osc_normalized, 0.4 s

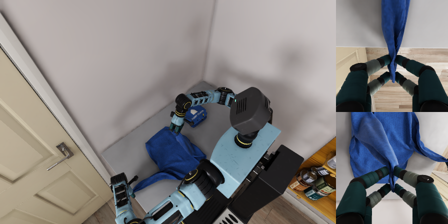R 404 28 235, 0 25 -97, -26 93 24, 0, tips 19 -10 129, 19 6 128, -19 8 129, -19 -8 129. L 370 443 52, 0 0 -100, -100 0 0, 1, tips 18 11 129, 19 -7 128, -19 -8 129, -19 8 129. Base. Camera -25 480 1146, 48 -44 -76, -69 -72 -2

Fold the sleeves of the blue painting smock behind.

[0.021, 0.314, -0.047, 0.079, -0.097, 0.335, 1.00, 0.000, 0.000, 0.000, 0.000, 0.000, 0.000, 0.000, 0.000, 0.000, 0.000, 0.000, 0.000, 0.000, 0.000, 0.000, 0.000, 0.000, 0.000, 1.00, 0.000, 0.000, 0.000, 0.000, 0.000, 0.000, 0.000, 0.000, 0.000, 0.000, 0.000, 0.000, 0.000, 0.000, 0.000]
